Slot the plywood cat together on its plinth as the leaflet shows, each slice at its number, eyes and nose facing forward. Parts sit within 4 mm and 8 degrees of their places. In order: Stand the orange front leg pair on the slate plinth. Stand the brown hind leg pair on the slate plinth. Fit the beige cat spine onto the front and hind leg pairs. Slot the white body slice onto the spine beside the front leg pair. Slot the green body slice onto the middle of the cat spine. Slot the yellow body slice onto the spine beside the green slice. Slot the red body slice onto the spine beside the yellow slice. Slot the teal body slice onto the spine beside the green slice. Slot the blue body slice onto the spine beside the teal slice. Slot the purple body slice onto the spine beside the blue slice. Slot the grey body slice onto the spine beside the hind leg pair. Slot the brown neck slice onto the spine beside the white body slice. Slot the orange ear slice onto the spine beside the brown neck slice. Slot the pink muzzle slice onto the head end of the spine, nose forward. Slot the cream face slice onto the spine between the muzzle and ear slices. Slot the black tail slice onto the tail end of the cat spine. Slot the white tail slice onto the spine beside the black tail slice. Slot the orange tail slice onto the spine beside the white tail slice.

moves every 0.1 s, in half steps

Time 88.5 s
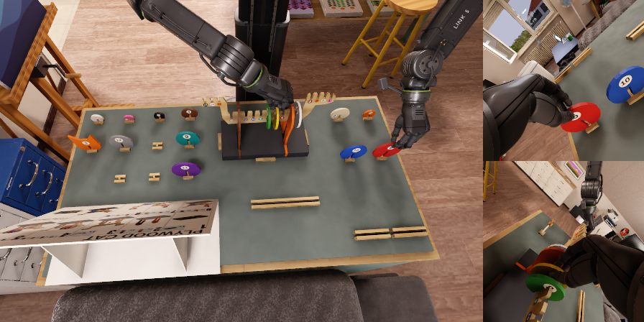C563 R525633358510599500599490505006t513531605i519549605m505549605r492536547l482535543e441570397 L609653342500599487494513599005t513469605i520451605m506452606r492467555l482467550e638562419

R499492502t500498500i500503500m500503500 L499508504t500494500i500505500m500506500
R499484504t500497500i500503500 L499502502t500499499i500505500m500501499
R497474503t500498500i500501500m500499500 L499502502t500494498i499501499m499503498
R495464502500504500500t500497500i500502500m500501500r500500502l500499503 Lt501488496i498503498m499505497r500499499l500500498
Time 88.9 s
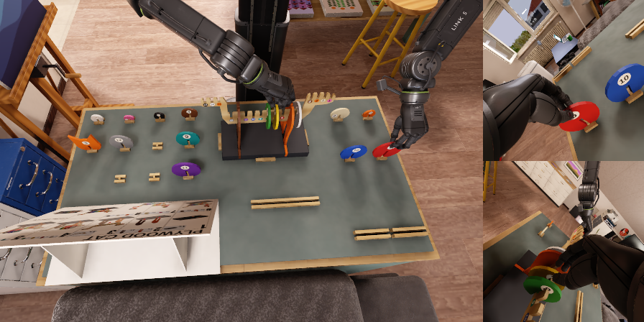C563 R525630358510599500599490504010t513528605i520551605m505551605r492536547l482535543e440569396 L609654342500599487494513599003t513469605i520453606m505454606r492467555l482467550e638563419

R488456502500510500500m500502500r500499503 L497498501t502484494i498505497m499508496r500500497
R473450502500520500500r500498506l500499505 L497486503l501500498
R452446500500528500500r500500504 L497472503500502500500r500500498l501499498
R434446499499536497500r500500503e433450527 L490452504500510500500r500500498e509466504
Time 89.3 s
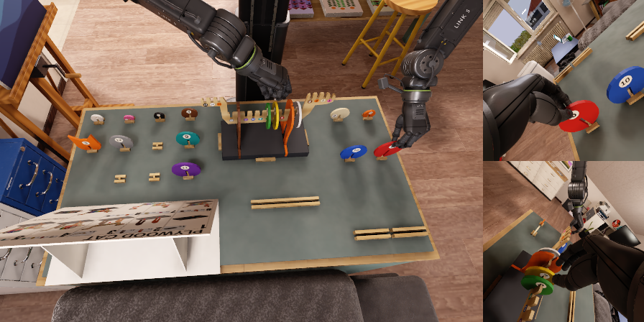C563 R521623357510600499599490494014t513526605i520553605m505553605r492534552l482534548e434563398 L609652342500599487494513599001t513467604i520453605m505453606r492466552l482467547e638562419

R418448500499542497500r500500502l500500501 L476434507500520500500t501487495r500500498l500500498
R410452499499544497500l500500501 L461418510500530500500
R406456497501544498500r500500502 L445406513500536500500i499507498r500500498l500500498e518454520
R406460497501544498500r500499502l501499502 L434400515500542500500e516456519
